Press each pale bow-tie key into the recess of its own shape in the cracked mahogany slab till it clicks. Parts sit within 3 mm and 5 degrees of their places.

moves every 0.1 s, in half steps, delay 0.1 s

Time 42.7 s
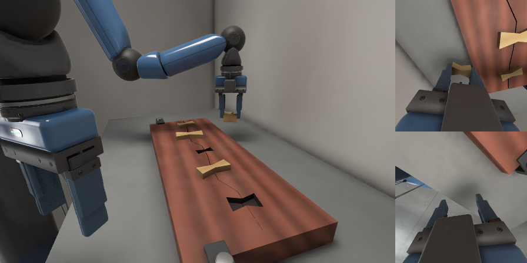C521 R459545298500600500590500457069e384509311 L523546404500600500402500519043e444504409

L458496428498468501500
L458498428498468501500
L458500428500468500500
L458500428500466500500
L460502431498468501500
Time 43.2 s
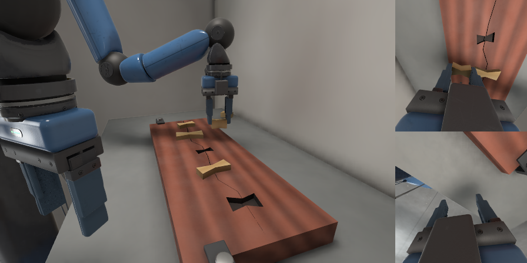C521 R459545298500600500590500457069e384509311 L510545382500600501401500484043e436506405

L464502439497472500500
L469504448497476500500
L478504461500482500500
L484504475500488500500
L491508487498494501500
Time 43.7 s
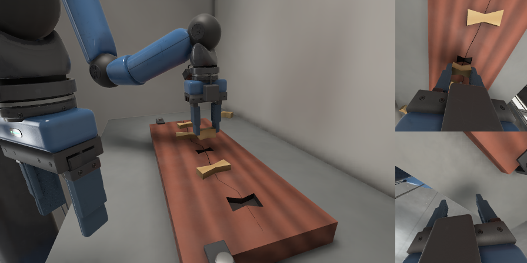C521 R459545298500600500590500457069e384509311 L502547369500600500406500465043e433507403

L497512497
hold
hold
hold
L500500500
hold
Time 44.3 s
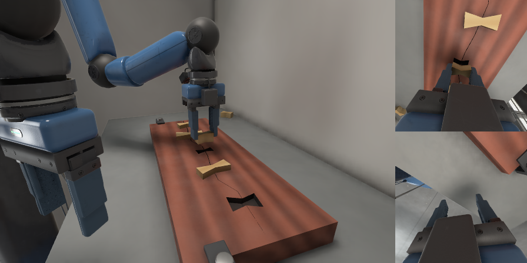C521 R459545298500600500590500457069e384509311 L502548369500600500407500464043e432507403

hold
L500514500
L500526500500498500500
L500526500
L500520500
L500516500
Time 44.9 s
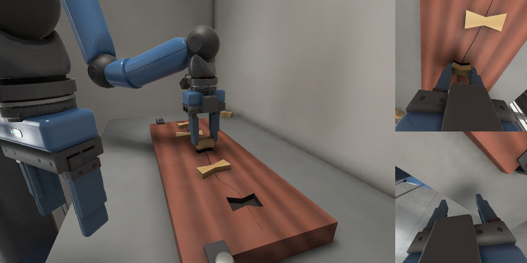C521 R459545298500600500590500457069e384509311 L502553369499600500407499463043e432507403

L500514500
L500508500
hold
hold
L500504500
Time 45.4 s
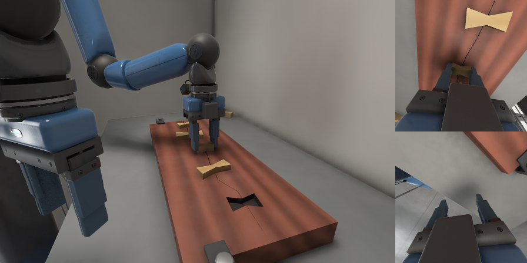C521 R459545298500600500590500457069e384509311 L502556369500600500407500463043e431507404

L500512500
L500516500
L500516500
L500516500
hold
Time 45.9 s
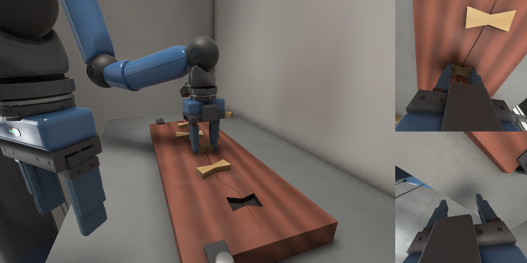C521 R459545298500600500590500457069e384508311 L502557369500600500407500463043e431507404

hold
L500506500
R503500500 L500500500
L500498500
hold
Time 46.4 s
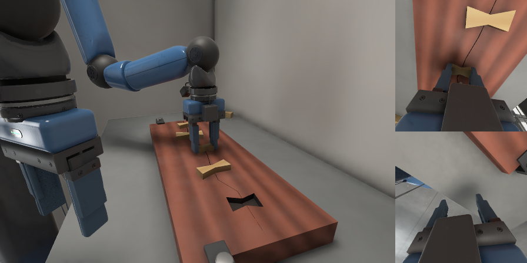C521 R460546298500600500590500457069e384509311 L502557369500600500407500463043e431508404

hold
L500498500500500500531
hold
hold
hold
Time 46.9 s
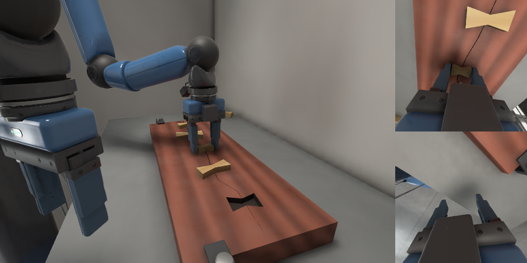C521 R460545298500600500590500457069e384509311 L502557369500600500407500463071e431507404

hold
hold
L500488500
L500466500
L502458512500494500500
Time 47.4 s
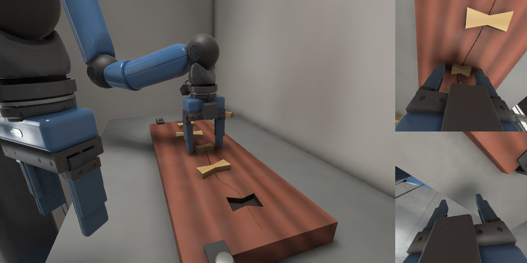C521 R459545298500600500590500457069e384509311 L503552369500600500407500463074e431507404

L507470530500482500500
L512484548501472502500
L515490558501466502500
L517494564500464500500
L517496564500466500500
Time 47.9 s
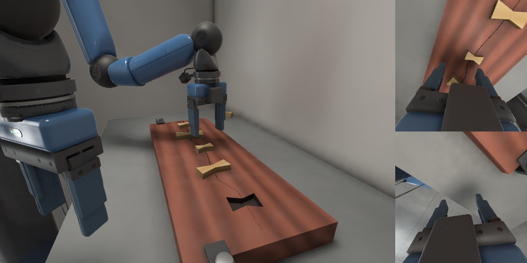C521 R459545298500600500590500457069e384509311 L506549382500600500420499440074e432507406

L517496564500466500500
L519498565502464499500
L519498565502464499500
L517498564500464500500
L517500564500466500500
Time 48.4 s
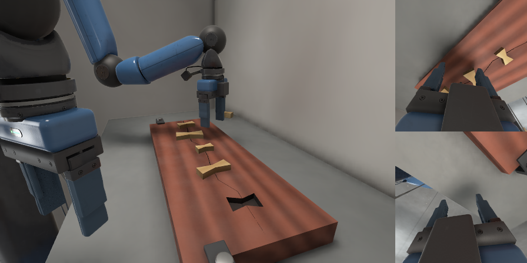C521 R459545298500600500590500457069e384509311 L511548400500600499445499416074e434507410

L517500564503466500500
L516500565503464500500
L517500564500464500500
L517498564500466500500
L517498564500466500500
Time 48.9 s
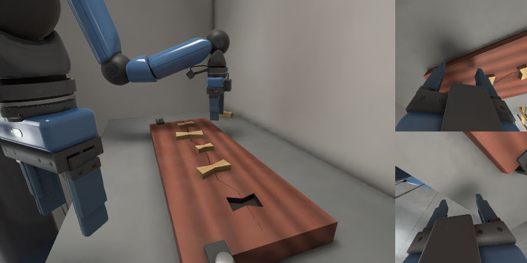C521 R459545298500600500590500457069e384509311 L516548418500600499476499403074e438506414

L517500564500464500500
L519500565502464499500
L519500565502464499500
L517498564500464500500
L516498565500466500500
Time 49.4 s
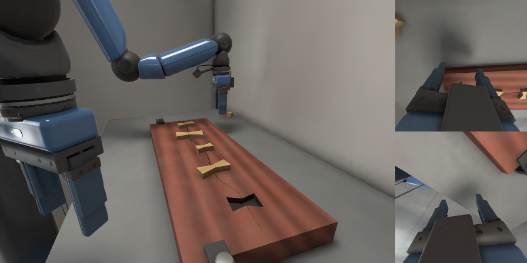C521 R459545298500600500590500457069e384509311 L522548438500600499515499401074e445504419

L516500565502466499500
L517500564503464500500
L517500564501464502500
L517500564500466500500
L517502564500466500500
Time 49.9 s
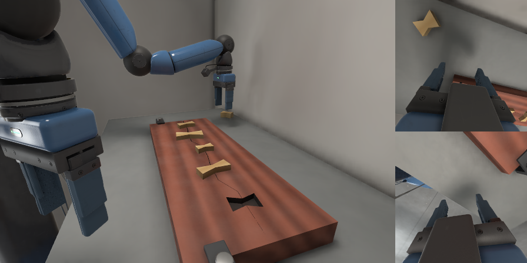C521 R459545298500600500590500457069e384509311 L527549456500600500547500412074e452500427

L517502564500464500500
L517504564502464499500
L517508564502464499500
L517510564500466500500
L516514560500466500500
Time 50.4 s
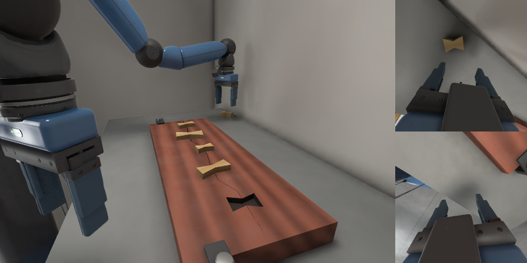C521 R459545298500600500590500457069e384509311 L532551474500600499574500433074e460493436

L514522554502468499500
L510526539502474499500
L507524523502480499500
L503516510500488500500
L501506502500496500500
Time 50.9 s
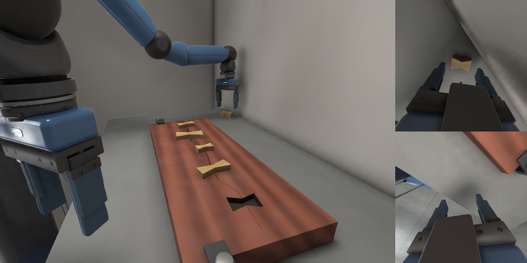C521 R459545298500600500590500457069e384509311 L534557482500600500586500449074e465487442

L500500500
hold
hold
hold
L499518498
L499536498
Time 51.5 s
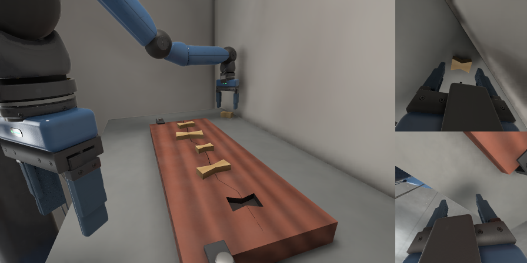C521 R459545298500600500590500457069e384509311 L534557482500600500586500449074e465487442

L499534498
L500524500
L500514500
hold
hold
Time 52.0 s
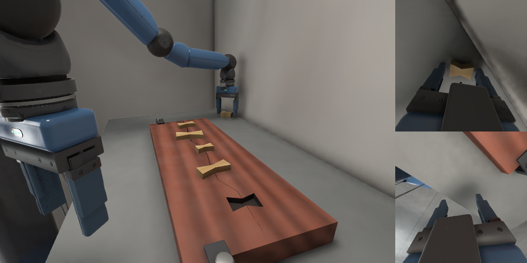C521 R460545298500600500590500457069e384509311 L534565482500600500586500449074e467486443

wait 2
L500498500500500500460
L500498500500500500460
L499500498500500500460
hold
L500500500500500500460
L500500500500500500460
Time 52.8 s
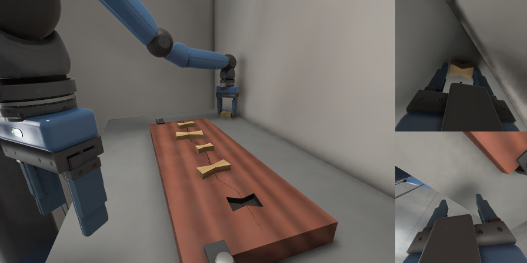C521 R459545298500600500590500457069e384509311 L534564482500600500586500449051e467486443

L500500500500500500490
L500500500500500500490
L500488500500500500490
L500466500
L498446491500498500500
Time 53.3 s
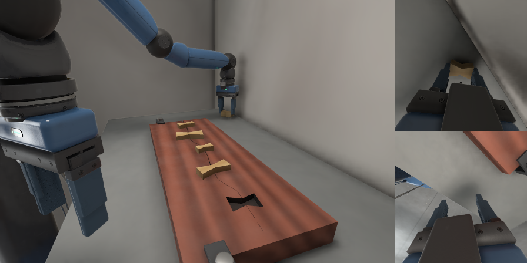C521 R460545298500600500590500457069e384509311 L534561482500600500586500449050e466487442

L497434471500492500500
L493438443500490500500
L491454416500488500500
L490470398498486501500
L489480391498488501500
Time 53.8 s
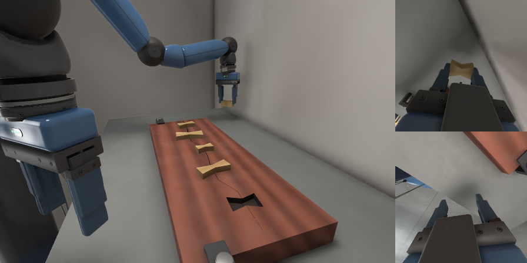C521 R459545298500600500590500457069e384509311 L532547464501600500591500457050e459495432

L489490388498488501500
L489496388498486501500
L488500390500486500500
L489500391500488500500
L491500390500488500500
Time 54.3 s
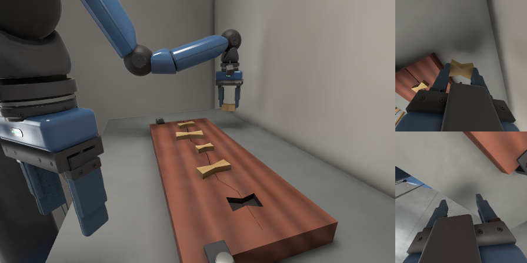C521 R459545298500600500590500457069e384509311 L529545433500600501595500469050e451501419

L491500390497486500500
L488500390497486500500
L488500393500488500500
L489500391500488500500
L489500391498488501500
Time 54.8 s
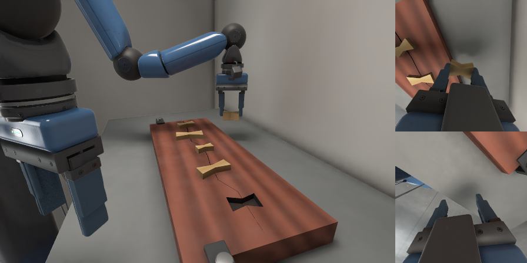C521 R459545298500600500590500457069e384509311 L526546403500600501598500481050e447503409

L489498391498488501500
L489498391499486498500
L489500391499486498500
L489500391498488501500
L489498391498488501500
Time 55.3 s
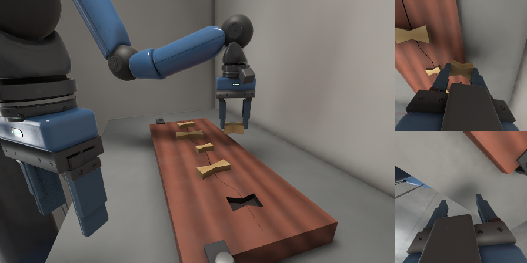C521 R459545298500600500590500457069e384509311 L522545372500600501600500494050e449501399

L489500391499486498500
L491500390499486498500
L489498391498488501500
L489498391498488501500
L489500391499488498500
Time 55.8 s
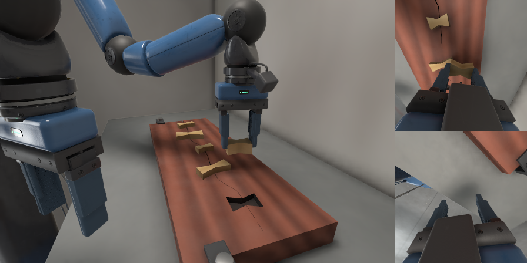C521 R459545298500600500590500457069e384509311 L519546338500600501600500508050e454496385

L488500400499488498500
L492502413500490500500
L494502431500492500500
L494502450497494500500
L497506471497496500500
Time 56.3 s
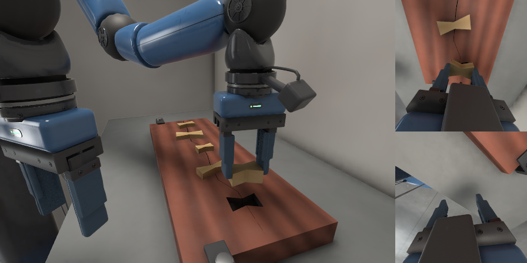C521 R459545298500600500590500457069e384509311 L517546319500600500599500516050e458487372

L499510490
L500508497
L500504500
hold
hold
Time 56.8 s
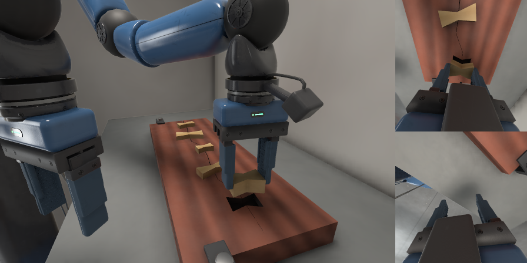C521 R459545298500600500590500457069e384509311 L517548317500600500599500516050e458487371

hold
hold
L498514501
L498528501
L500526500
L502518499
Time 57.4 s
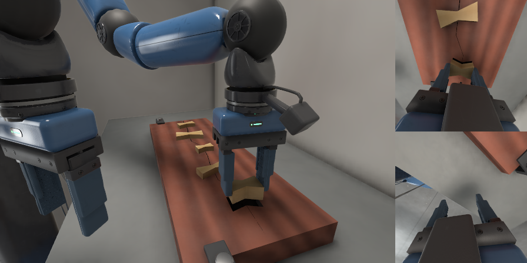C521 R459545298500600500590500457069e384509311 L517553318500600500599500516050e458486371

L500516500
L498514501
L498508501
L498504501
hold
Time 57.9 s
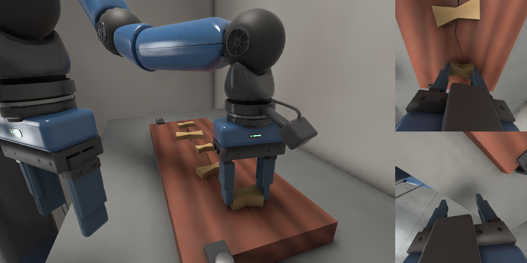C521 R459545298500600500590500457069e384509311 L517556317500600500599500516050e458486371

hold
L498506501
L498512501
L498516501
L498518501
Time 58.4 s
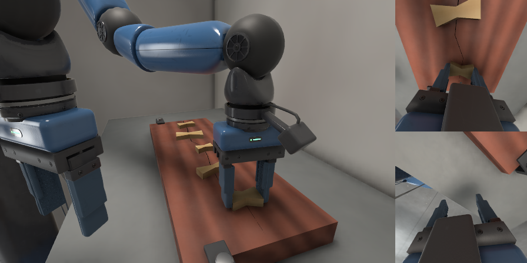C521 R459545298500600500590500457069e384509311 L517557317500600500599500516050e459486371

L498516501
hold
hold
L498508501
L497500503
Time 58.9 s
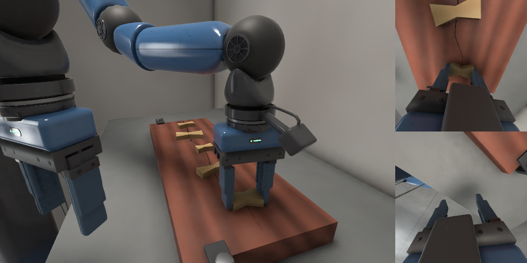C521 R459545298500600500590500457069e384509311 L517557317500600500599500516050e459485371

L497498503
hold
hold
L498498501500498500540
L498498501500498500540
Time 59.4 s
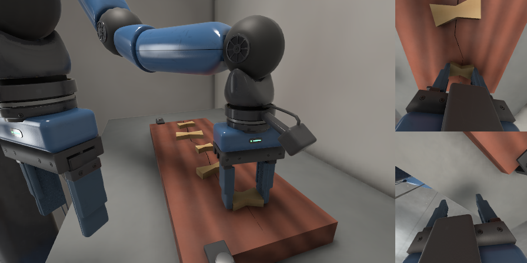C521 R460545298500600500590500457069e384509311 L517557317500600500599500516050e458486371

L498498501500500500540
L498498501500500500540
L498498501500498500540
L498498501500498500530
hold
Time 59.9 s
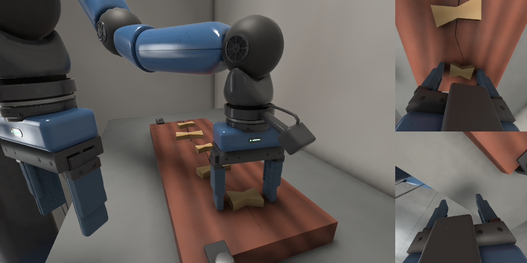C521 R459545298500600500590500457069e384509311 L517557318500600500599500517091e458486371

hold
L502496499
L502476499
L497458503
L475456516
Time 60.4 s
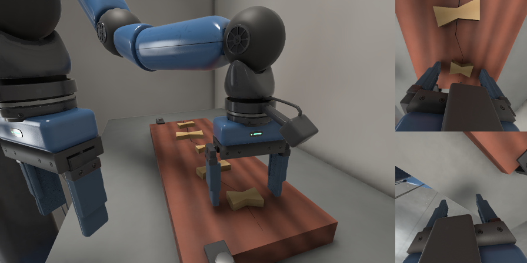C521 R460545298500600500590500457069e384509311 L517552318500600500599500517094e458487372

L452462533
L432474547
L422484556
L417492560
L414496560
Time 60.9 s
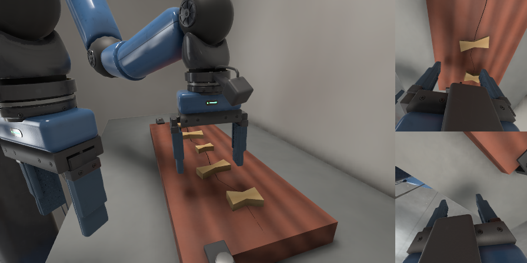C521 R459545298500600500590500457069e384509311 L496545332501600499599499517094e441501385

L416500558
L417500557
L422500556
L429502550
L444502539
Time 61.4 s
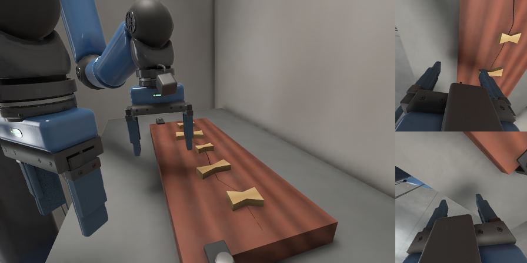C521 R459545298500600500590500457069e384509311 L477545346501600500599499517094e423508402

L462500527
L480500514
hold
hold
hold
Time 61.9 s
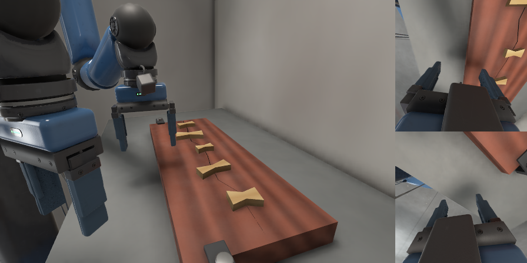C521 R459545298500600500590500457069e384509311 L471545350500600500599500517094e419509406

hold
hold
hold
hold
hold
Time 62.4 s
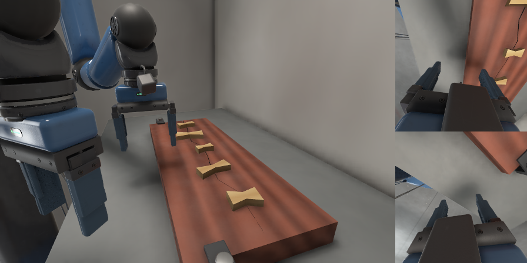C521 R459545298500600500590500457069e384509311 L471545350500600500599500517094e419509406

hold
hold
hold
hold
hold
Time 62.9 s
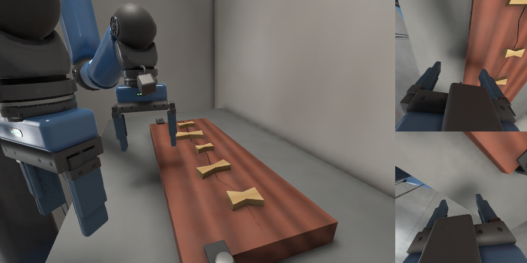C521 R459545298500600500590500457069e384509311 L472545350500600500599500517094e419509406

done
